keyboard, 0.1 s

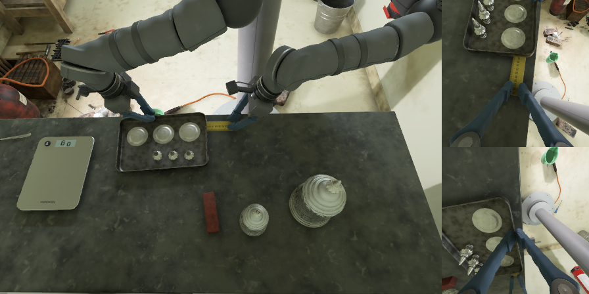R -241 622 416, 24 96 12, -7 -11 99, 2. L 11 643 398, -48 88 0, -1 0 100, 12. Camera 1523, -4 90 44, 100 4 0

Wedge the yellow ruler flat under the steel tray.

R> x2 L> a10
